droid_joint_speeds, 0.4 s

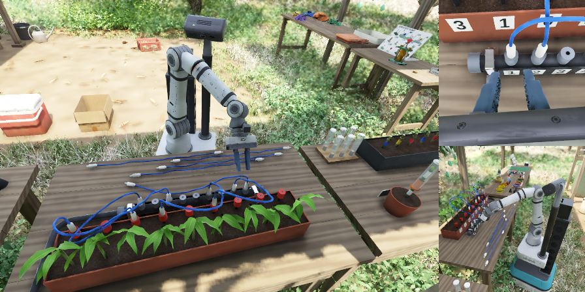R joints -45 2 109 -36 38 50, 495 328 111, 65 15 -75, 28 -96 5, 28. Torso joints 186. Base. Camera 1111 208 726, -77 3 -64, -2 100 6

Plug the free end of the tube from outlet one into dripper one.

[0.05, -0.19, -0.09, 0.57, 0.62, -0.98, 0.74, 0.000, 0.000, 0.000, 0.000]
